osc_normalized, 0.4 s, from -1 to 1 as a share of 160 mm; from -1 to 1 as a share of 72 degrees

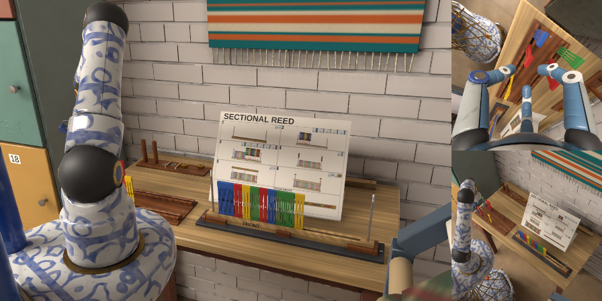R 303 423 161, -1 0 -100, 94 34 -1, 42, tips 0 -29 146, 25 15 146, -25 14 146. Base. Camera -251 -632 664, 67 63 -39, 67 -74 -3

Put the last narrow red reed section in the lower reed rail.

[-0.020, 0.062, -0.055, 0.000, 0.000, 0.000, 0.41, 0.000, 0.000, 0.000, 0.000, 0.000, 0.000, 0.000, 0.000, 0.000, 0.000, 0.000, 0.000]
